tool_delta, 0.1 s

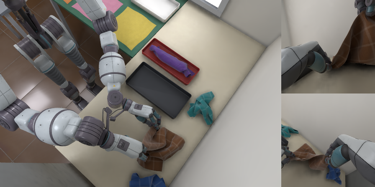R -9 859 54, 24 96 -11, 87 -27 -41, 0, tips 22 51 151, 30 70 154, 6 67 152. L 81 1014 191, 57 66 -48, -77 64 -2, 0, tips 23 -48 154, 32 -64 155, 6 -60 154. Base. Camera 1047, 0 94 34, 100 0 0

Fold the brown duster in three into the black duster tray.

R500499499t501511496i499489496m500498499 L501498496499500501500t501477491i497516493m500505498 B500500500
